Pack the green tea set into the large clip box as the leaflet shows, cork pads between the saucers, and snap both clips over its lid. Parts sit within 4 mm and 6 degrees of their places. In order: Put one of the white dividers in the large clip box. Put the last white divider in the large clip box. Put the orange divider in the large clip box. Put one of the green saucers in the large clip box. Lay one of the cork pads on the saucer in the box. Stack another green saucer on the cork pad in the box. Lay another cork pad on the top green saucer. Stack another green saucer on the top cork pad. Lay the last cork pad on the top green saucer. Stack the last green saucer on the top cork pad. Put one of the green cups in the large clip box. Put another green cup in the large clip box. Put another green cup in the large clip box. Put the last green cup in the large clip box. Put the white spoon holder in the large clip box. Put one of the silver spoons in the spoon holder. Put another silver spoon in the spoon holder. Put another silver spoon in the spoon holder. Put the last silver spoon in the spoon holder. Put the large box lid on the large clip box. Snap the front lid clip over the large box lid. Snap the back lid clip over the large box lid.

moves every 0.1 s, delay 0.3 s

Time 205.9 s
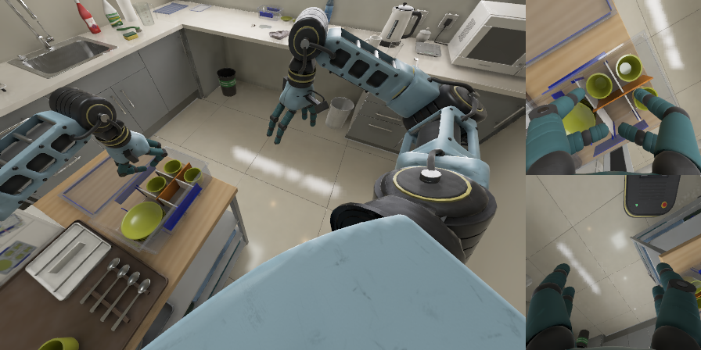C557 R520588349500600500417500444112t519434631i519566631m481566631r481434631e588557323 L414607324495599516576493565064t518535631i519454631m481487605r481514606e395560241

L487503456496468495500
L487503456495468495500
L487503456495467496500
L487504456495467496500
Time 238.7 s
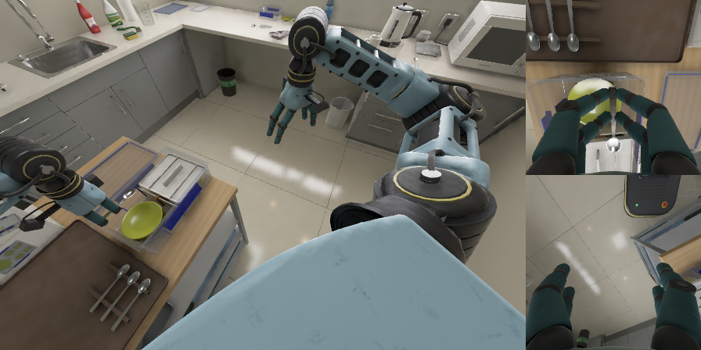C557 R521588349500600500417500444112t519434631i519566631m481566631r481434631e588557323 L397614297486599495410489543005t519510631i519488631m481491630r481509630e386558225

L518502562500500506500
L514501549501500505500
L510500534502500504500
L506500519502501503500
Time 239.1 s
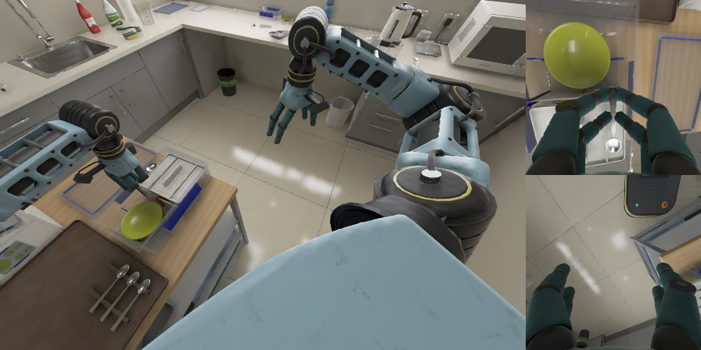C557 R521588349500600500417500444112t519434631i519566631m481566631r481434631e588557323 L403614321478597492411483542005t519510631i519488631m481491630r481509630e401558250

hold
hold
hold
hold
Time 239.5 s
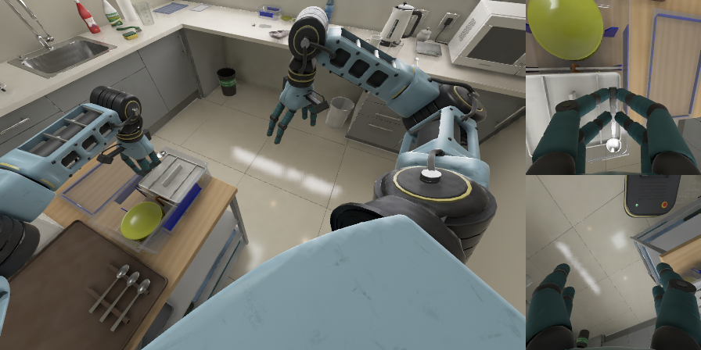C557 R520588349500600500417500444112t519434631i519566631m481566631r481434631e588557323 L405615331475597493412480542005t519510631i519488631m481491630r481509630e411557258

hold
hold
L499499498
hold
